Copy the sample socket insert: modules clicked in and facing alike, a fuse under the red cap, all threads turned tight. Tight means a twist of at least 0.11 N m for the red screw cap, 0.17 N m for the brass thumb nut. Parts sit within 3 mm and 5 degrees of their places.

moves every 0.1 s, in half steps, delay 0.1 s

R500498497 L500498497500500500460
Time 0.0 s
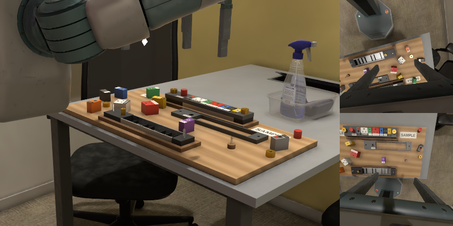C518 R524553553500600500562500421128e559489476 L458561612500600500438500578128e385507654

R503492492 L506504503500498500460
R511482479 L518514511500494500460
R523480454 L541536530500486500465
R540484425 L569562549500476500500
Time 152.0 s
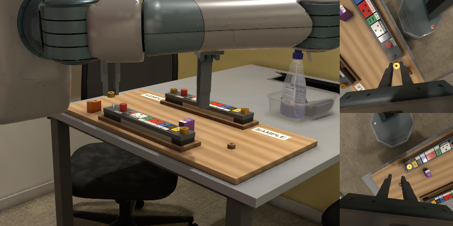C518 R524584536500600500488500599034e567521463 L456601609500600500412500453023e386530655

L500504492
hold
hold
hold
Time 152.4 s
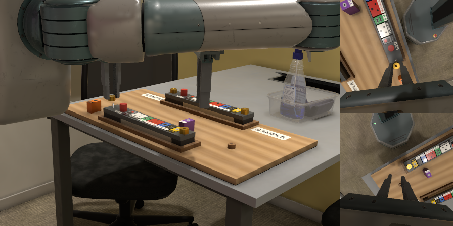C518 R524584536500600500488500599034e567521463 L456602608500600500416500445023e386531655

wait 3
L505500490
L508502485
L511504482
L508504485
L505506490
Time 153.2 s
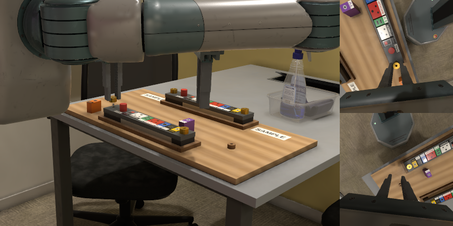C518 R524584536500600500488500599034e567521463 L458602605500600500416500445023e390532655

L500508494
L500510497
L499514499
L499516499
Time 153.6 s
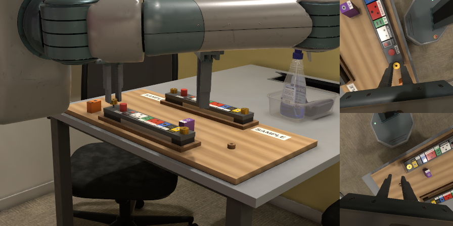C518 R524584536500600500488500599034e567521463 L458604605500600500416500445023e390533655

L499516499
hold
L501504499
hold
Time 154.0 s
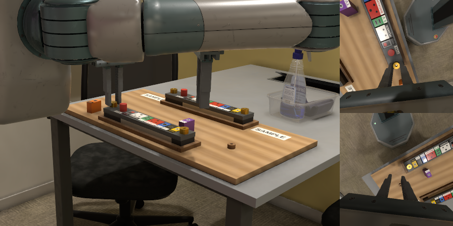C518 R523584536500600500488500599034e567521463 L458606605500600500416500445023e390534655

hold
L501504499499508499500
L501504499499548499500
L501504499499592499500e500492500
L501504499501628499500
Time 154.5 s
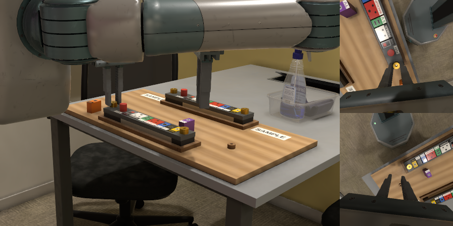C518 R523584536500600500488500599034e567521463 L458606605500600500410500456023e390533655

L501502499501644499500
L501502499501648499500
L501502499500650500500
R499498499 L502502496500650500500e504490502
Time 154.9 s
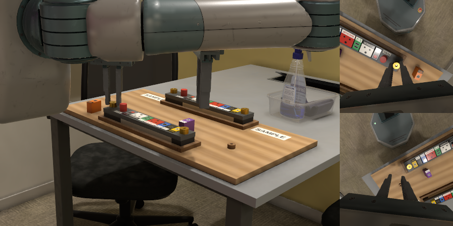C518 R524584536500600500488500599034e567521463 L458606605500600500406500534023e390532655

L502502496500650500500
L502502496500650500500
L502502496500650500500
L502502496499650499500e504492499
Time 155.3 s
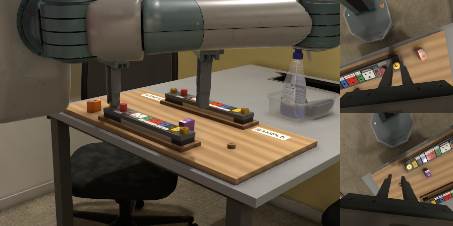C518 R523584536500600500488500599034e567521463 L458606605500600500464500593023e391530655

L502500496499648499500
L500500497499648499500
L499500496499650499500
L499500496500650500500e501490501
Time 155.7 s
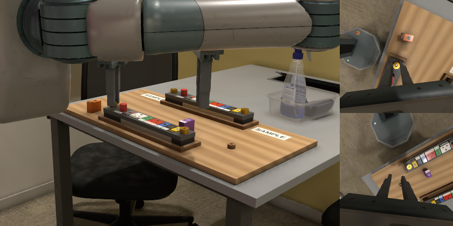C518 R523584536500600500488500599034e567521463 L458606605500600500546500589023e391529655

L499500496500650500500
L499500496500650500500
L499500496500650500500
L500500497500650500500e504488502
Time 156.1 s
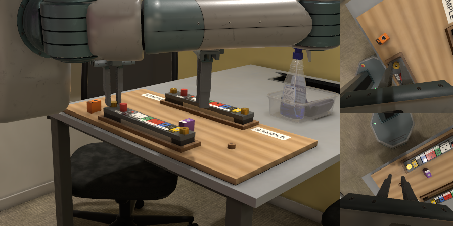C518 R524584536500600500488500599034e567521463 L458606605500600500597500523023e391527655

L500498497500650500500
L499498499500650500500
L499498499500648500500
L499498499500648500500
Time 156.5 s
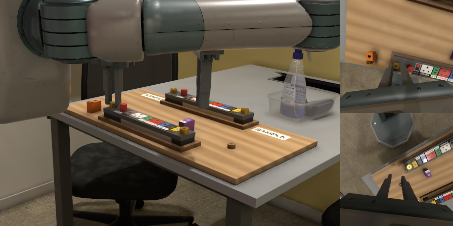C518 R523584536500600500488500599034e567521463 L458606605500600500581500441023e391526655

L499498499500648500500e504488499
L499498499500648500500
L499498499500648500500
L500496500500642500500
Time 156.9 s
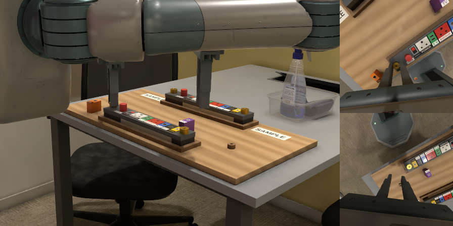C518 R524584536500600500488500599034e567521463 L458606605500600500509500400023e391524655

L500496500500604500500
L500498500500556500511
L500498500500488500500
L499498499500434500500e504498499
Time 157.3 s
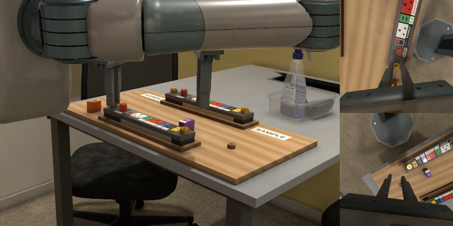C518 R524584536500600500488500599034e567521463 L458606605500600500455500411034e391524655

L500498497500390500500
L500498497500368500500
L500498497500356500500
L499498499500354500500
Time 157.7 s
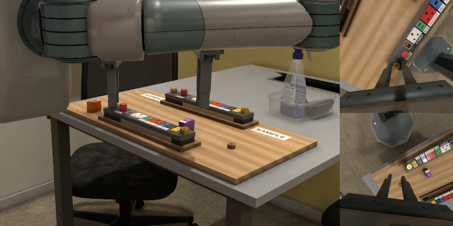C518 R524584536500600500488500599034e567521463 L458606605500600500514500401034e391525655

L497498497500352500500e501510501
L499498499500352500500
L499498499500352500500
L499498499500352500500e504504499
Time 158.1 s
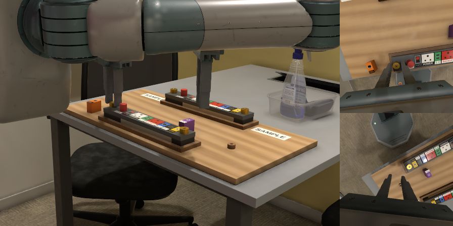C518 R524584536500600500488500599034e567521463 L458606605500600500583500445034e391526655

L499498499500352500500
L500498497500352500500
L500498497500352500500
L500500497500352500500
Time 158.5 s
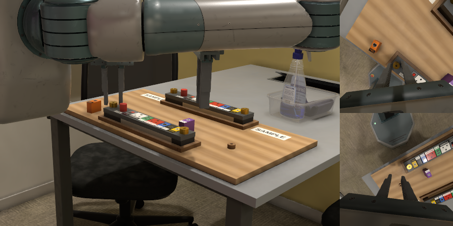C518 R524584536500600500488500599034e567521463 L458606605500600500596500527034e390527655

L499500499500352500500e504506499
L499498499500352500500
L499498499500352500500
L497498497500352500500
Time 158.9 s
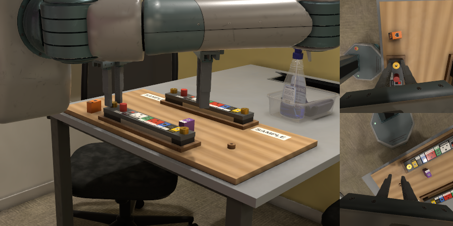C518 R524584536500600500488500599034e567521463 L458606605500600500543500590034e390529655

L499500499500352500500e499510501
L499498499500352500500
L500498497500354500500
L500498497500362500500
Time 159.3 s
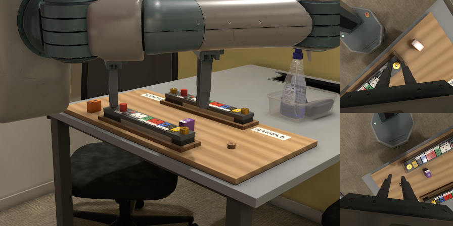C518 R524584536500600500488500599034e567521463 L458606605500600500461500592034e390530655

L499498499500376500500e499506501
L499498499499416499500
L499498499499460499484
L500498497500522500500
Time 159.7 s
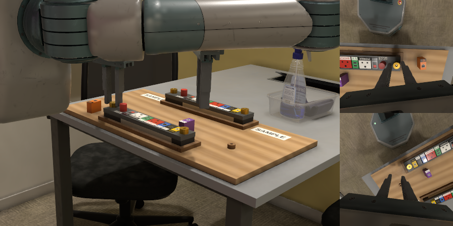C518 R524584536500600500488500599034e567521463 L458606605500600500413500550034e390531655

L500498497500572500500
L500498497500614500500
L500498497500634500500e501492501
L500498497500644500494
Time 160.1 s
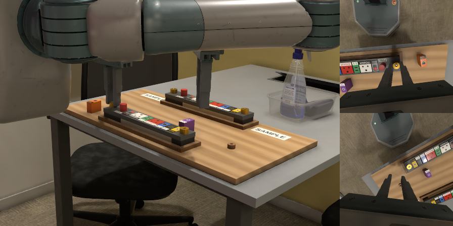C518 R523584536500600500488500599034e567521463 L458606605500600500439500579023e390531655

L500498497500648500500
L500498497500648500500e506488500
L500498497500648500500
L500498497500648500500
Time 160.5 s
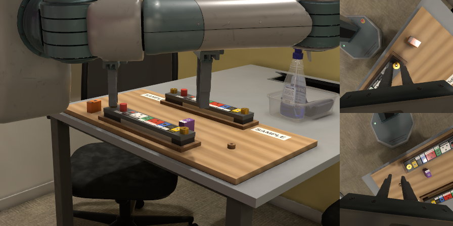C518 R523584536500600500488500599034e567521463 L458606605500600500519500598023e391529655

L500498497500648500500
L500498497500648500500e501492501
L500498497500648500500
L500498497500648500500
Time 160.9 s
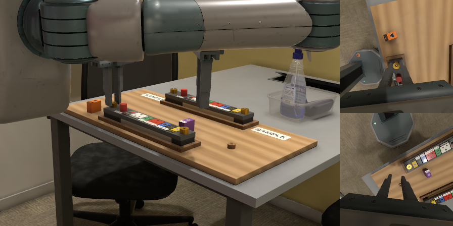C518 R524584536500600500488500599034e567521463 L458606605500600500586500550023e391528655

Re500504500 L500498497500648500500e503490500
L500498497500648500500
L500498497500648500500
L500498497500648500500e504492502
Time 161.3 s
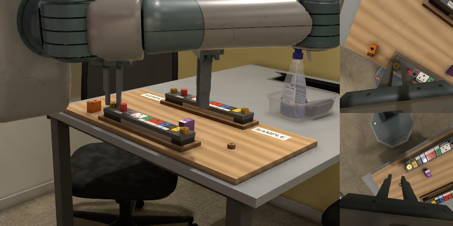C518 R523584536500600500488500599034e567521463 L458606605500600500595500468023e391526655

L500498497500650500500
L500498497500650500500
L500498497500648500500e503488500
L500498497500646500500
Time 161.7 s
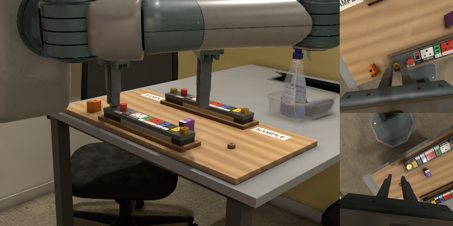C518 R523584536500600500488500599034e567521463 L458606605500600500538500407023e391525655

L500498497500638500500
L500498497500620500500
L500498497500580500500
hold
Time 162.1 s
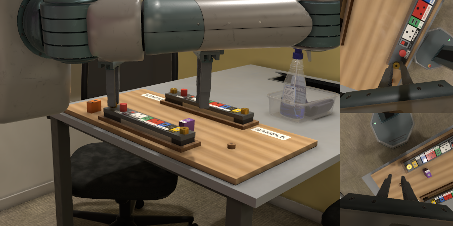C518 R524584536500600500488500599034e567521463 L458606605500600500463500407023e392524655

hold
hold
hold
L500498497500468500511
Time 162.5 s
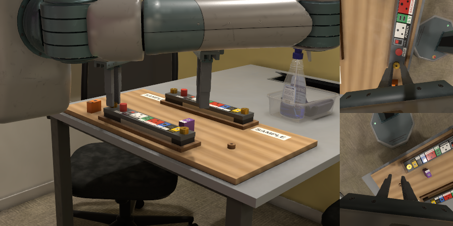C518 R523584536500600500488500599034e567521463 L458606605500600500454500411023e392524655

L500498497500434500500e503500500
L500498497500396500500
L499500499500372500500
L499500499500358500500
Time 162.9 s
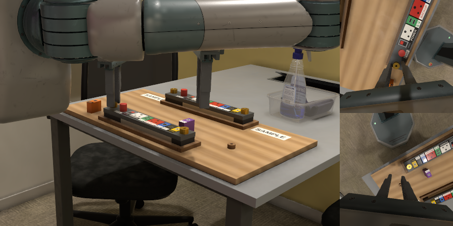C518 R524584536500600500488500599034e567521463 L458606605500600500490500400034e392524655

L497500500500354500500e496506498
L497498500500352500500
L499498499500352500500
L499498499500352500500
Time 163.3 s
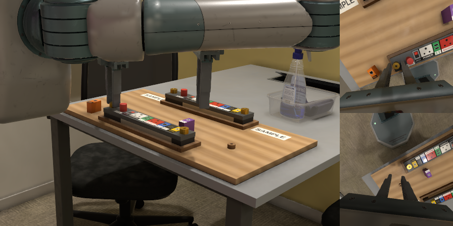C518 R524584536500600500488500599034e567521463 L458606605500600500567500426034e391525655

L499498499500352500500
L499498499500352500500e501510499
L500498497500352500500
L500498497500352500500
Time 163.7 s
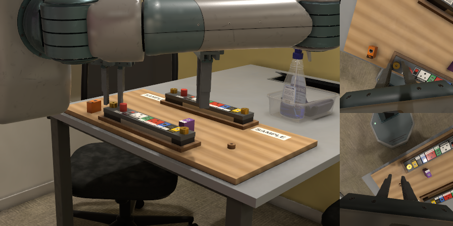C518 R524584536500600500488500599034e567521463 L458606605500600500600500502034e390527655

L500498497500352500500e504508499
L499498499500352500500
L499498499500352500500
L499498499500352500500e504506499
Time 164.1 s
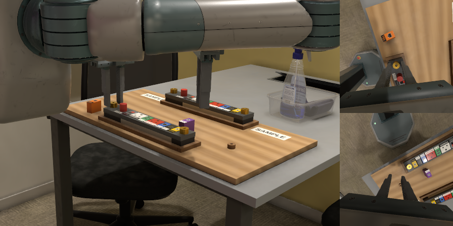C518 R524584536500600500488500599034e567521463 L458606605501600500564500577034e390529655

L499500499500352500500
L499498499500352500500
L499498499499352501500
L499498499499352501500e500510500
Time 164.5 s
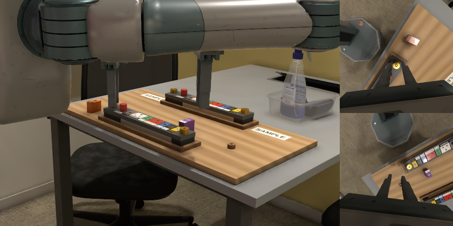C518 R524584536500600500488500599034e567521463 L458606605500600500484500599034e390530655

L499498499500352500500
L499500499500352500500
L500500497500352500500e504508499
L500498497500354500500
